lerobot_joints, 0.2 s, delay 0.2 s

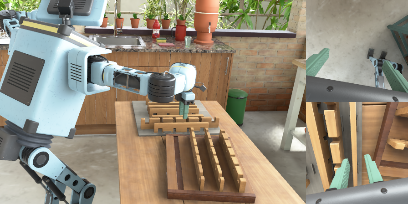R joints 114 90 -90 112 -91 87 52, 387 -501 106, -1 -1 -100, -51 -86 1, 32. L joints 9 109 26 112 109 -90 29, 409 437 241, 0 0 -100, 0 -100 0, 110. Torso joints 401. Base. Camera -777 -1239 706, 73 58 -37, 64 -77 5
{"right_j1.pos": 113.9, "right_j2.pos": 90.3, "right_j3.pos": -90.1, "right_j4.pos": 112.0, "right_j5.pos": -91.5, "right_j6.pos": 87.3, "right_j7.pos": 52.4, "right_grip.pos": 29, "left_j1.pos": 9.2, "left_j2.pos": 108.8, "left_j3.pos": 26.4, "left_j4.pos": 112.1, "left_j5.pos": 109.3, "left_j6.pos": -90.0, "left_j7.pos": 29.4, "left_grip.pos": 100, "t1.pos": 401.4, "forward.pos": 0.0, "left.pos": 0.0, "turn_left.pos": 0.0}

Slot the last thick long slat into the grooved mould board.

{"right_j1.pos": 117.3, "right_j2.pos": 82.9, "right_j3.pos": -94.7, "right_j4.pos": 109.9, "right_j5.pos": -91.4, "right_j6.pos": 86.0, "right_j7.pos": 68.9, "right_grip.pos": 29, "left_j1.pos": 8.8, "left_j2.pos": 108.7, "left_j3.pos": 26.2, "left_j4.pos": 112.2, "left_j5.pos": 109.1, "left_j6.pos": -89.7, "left_j7.pos": 29.4, "left_grip.pos": 100, "t1.pos": 403.7, "forward.pos": 0.0, "left.pos": 0.0, "turn_left.pos": 0.0}
